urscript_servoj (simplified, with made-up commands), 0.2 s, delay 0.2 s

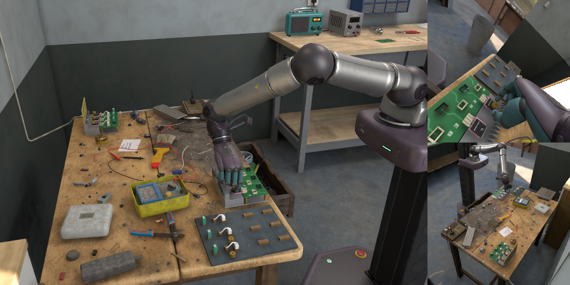R joints -7 73 -47 73 -104 -89 28, 558 -66 60, 0 0 -100, -11 99 0, 10, tips 13 30 124, 18 64 125, 7 44 73, -10 41 66, -21 40 59. Torso joints 692. Base. Camera 860 867 714, -22 -86 -46, -97 25 -1
servoj([-0.1294, 1.2760, -0.8152, 1.2817, -1.8123, -1.5544, 0.4953])
rq_move(230)
set_thumb([0.013, 0.030, 0.124])
set_index([0.018, 0.064, 0.125])
set_middle([0.007, 0.044, 0.073])
set_ring([-0.010, 0.041, 0.066])
set_little([-0.021, 0.040, 0.059])
set_torso([0.692])
set_base([0.000, 0.000, 0.0000])

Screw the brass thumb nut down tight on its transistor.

rq_move(255)
set_thumb([0.007, 0.042, 0.123])
set_index([0.025, 0.053, 0.124])
set_base([0.000, 0.000, 0.0002])
